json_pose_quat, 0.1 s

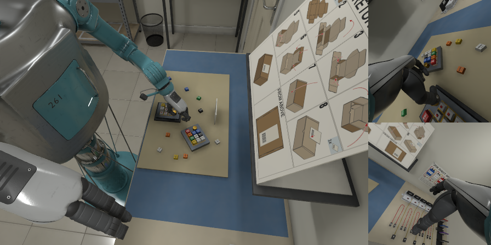R 472 -287 530, 0 0 -100, 100 0 0, 96, tips 15 -12 123, 21 106 124, 4 106 125. L 408 196 49, 0 1 -100, -97 25 0, 20, tips 17 -22 107, 17 -72 107, 6 -43 74. Base. Camera 628 -307 818, -20 52 -83, 95 32 -3
{"right": {"position": [0.472, -0.287, 0.530], "rotation": [0.000, -0.707, -0.707, 0.000], "gripper": 0.096, "thumb": [0.015, -0.012, 0.123], "index": [0.021, 0.106, 0.124], "middle": [0.004, 0.106, 0.125]}, "left": {"position": [0.408, 0.196, 0.049], "rotation": [0.003, -0.614, 0.789, 0.005], "gripper": 0.020, "thumb": [0.017, -0.022, 0.107], "index": [0.017, -0.072, 0.107], "middle": [0.006, -0.043, 0.074]}, "base": [0.000, 0.000, 0.000]}

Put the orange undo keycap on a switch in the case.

{"right": {"position": [0.472, -0.287, 0.529]}, "left": {"position": [0.441, 0.139, 0.050], "rotation": [0.000, -0.436, 0.900, 0.002], "gripper": 0.021, "index": [0.017, -0.071, 0.108], "middle": [0.006, -0.043, 0.073]}}
